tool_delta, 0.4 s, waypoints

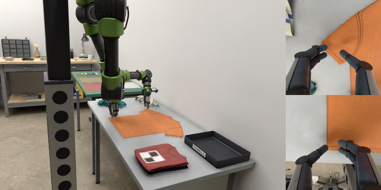R -184 537 1411, 0 100 0, 54 0 -84, 26, tips 0 -22 145, 12 21 147, -12 21 147. L 59 525 1598, 4 100 1, 16 1 -99, 32, tips 0 25 146, 12 -24 147, -12 -24 147. Base. Camera 1372, 1 27 96, 100 -5 0

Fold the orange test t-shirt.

R501496503501500498501t500500500i500500500m500500500 L501500512499496501501t500500500i500500500m500500500 B500500500
